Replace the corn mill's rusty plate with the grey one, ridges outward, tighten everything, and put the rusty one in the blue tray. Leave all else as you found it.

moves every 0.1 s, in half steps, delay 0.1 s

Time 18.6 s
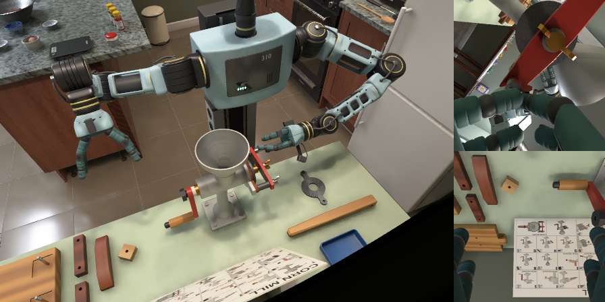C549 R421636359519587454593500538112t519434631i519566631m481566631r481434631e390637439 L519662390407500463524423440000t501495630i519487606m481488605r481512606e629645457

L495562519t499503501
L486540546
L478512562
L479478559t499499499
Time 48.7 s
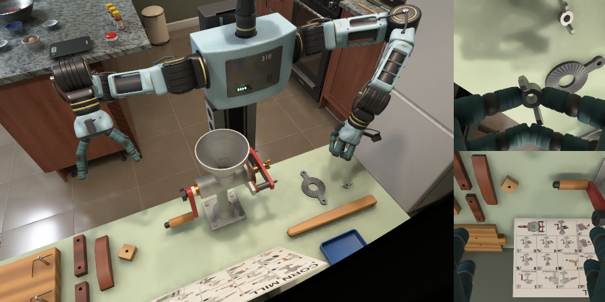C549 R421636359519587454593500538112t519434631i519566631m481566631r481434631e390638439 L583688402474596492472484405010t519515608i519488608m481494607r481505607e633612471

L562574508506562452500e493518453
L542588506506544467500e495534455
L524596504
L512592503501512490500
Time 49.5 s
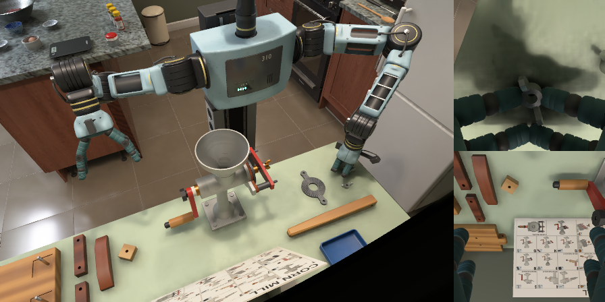C549 R421636359519587454593500538112t519434631i519566631m481566631r481434631e390637439 L594710403500600500438500421010t519515608i519488608m481494607r481506607e632621460

Lt500503500i500497500m500497500r500503500
Lt500505500i500495500m500495500r500505500
Lt500509500i500490500m500487500r500513500
Lt500510501i500490501m500488501r500512501
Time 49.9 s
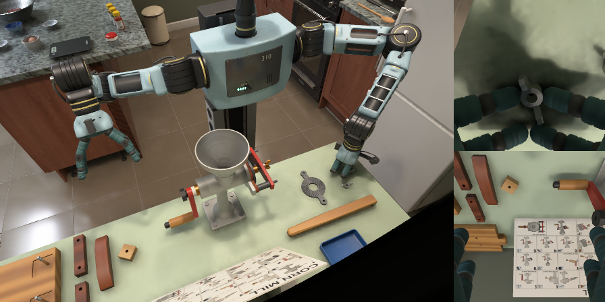C549 R421636359519587454593500538112t519434631i519566631m481566631r481434631e390637439 L594711403500600500438500421018t519519608i519485608m481490608r481510608e632622460

Lt500509501i500491501m500490501r500510501
Li500493501
Lt500505501
Lt500502501m500499500r500501500
Lt500497499i500504499m500504498r500496498
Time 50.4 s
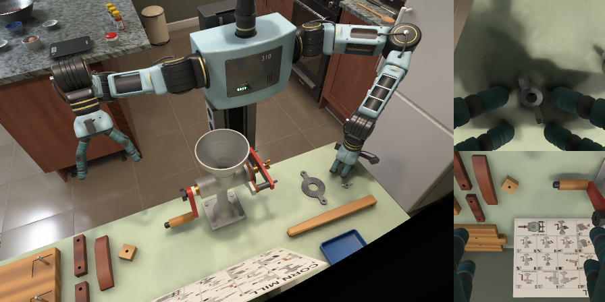C549 R421636359519587454593500538112t519434631i519566631m481566631r481434631e390637439 L594711403500600500438500421033t519524609i519476608m481479609r481521609e632621460

Lt500494498i500508497m500508496r500492496
Lt500492497i500511495m500510495r500490495
Li500509496m500507496r500493496
L500496502t500502502i500496503m500493503r500507503
L500480502
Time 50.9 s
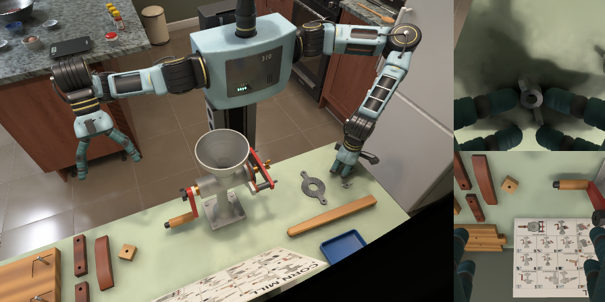C549 R421636359519587454593500538112t519434631i519566631m481566631r481434631e390637439 L594711403500600500438500421017t519518607i519485605m481487604r481513605e632622460

L500462502m500492504r500508504
L496432501499502504500
L486410497495506511500t500505501i500495502m500494502r500506502
L461400490487516528500t500506503i500494503m500494503r500506503
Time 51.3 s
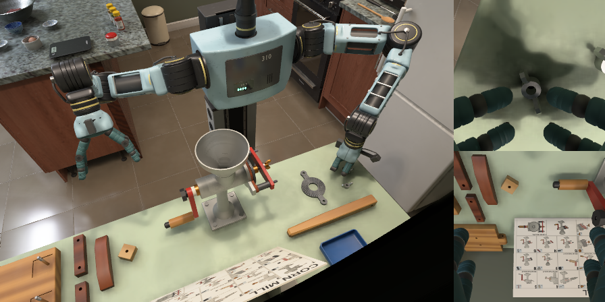C549 R421636359519587454593500538112t519434631i519566631m481566631r481434631e390637439 L594707403500600499438499422026t519521609i519479609m481479609r481521609e632620461

L437400480478526546500t500505502
L407404470465536565500
L386410463455542581500
L373414457442544589500m500499500r500501500
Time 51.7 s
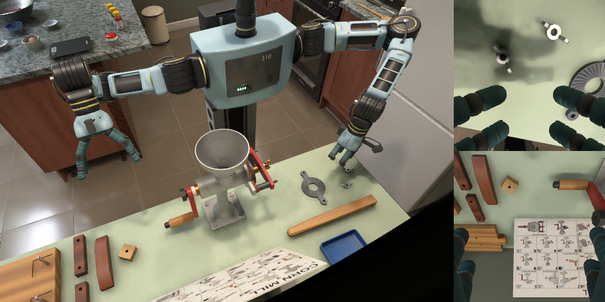C549 R421636359519587454593500538112t519434631i519566631m481566631r481434631e390637439 L585691400480598491432480430037t519527611i519473611m481474611r481526611e634619469

L369416456436542591500e504538524
L365420453430536589500e503544505
L364428451430528587500
L361442448437516587500
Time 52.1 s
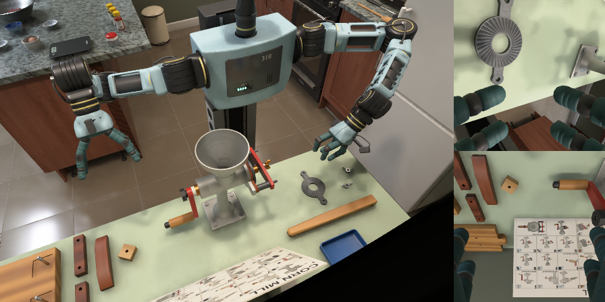C549 R421636359519587454593500538112t519434631i519566631m481566631r481434631e390637439 L564678393436572475439432460038t519527611i519473612m481473611r481527611e635624473

L357456445445506585500
L355470445457500580500
L359480447465496572500
L370488452476496556500
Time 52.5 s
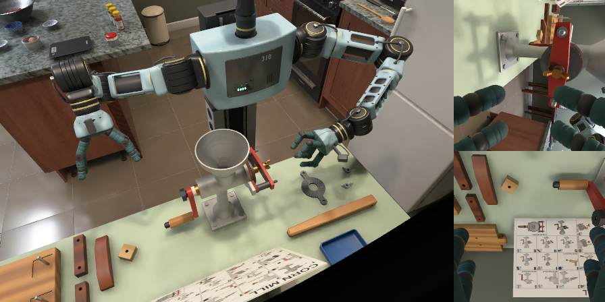C549 R421636359519587454593500538112t519434631i519566631m481566631r481434631e390638438 L541669384410529467473404489038t519527611i519473612m481473611r481527611e633638465

L385492458484496539500
L404496465
L421498472
L441500479499496506500
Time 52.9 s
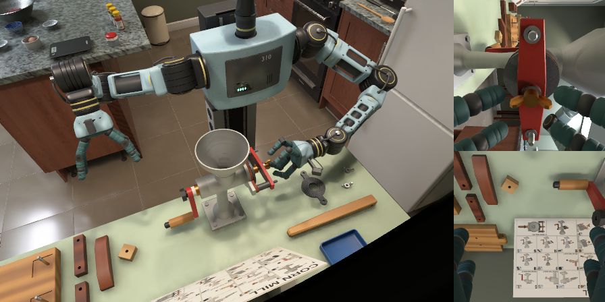C549 R420636359519587454593500538112t519434631i519566631m481566631r481434631e390638439 L522667377407502465498400499038t519527611i519473612m481473611r481527611e623656454

L458500487t500497498i500503498m500503498r500497498
hold
Lt500497498m500503498r500497498
L498500501t500496499i500503499m500503499r500497499
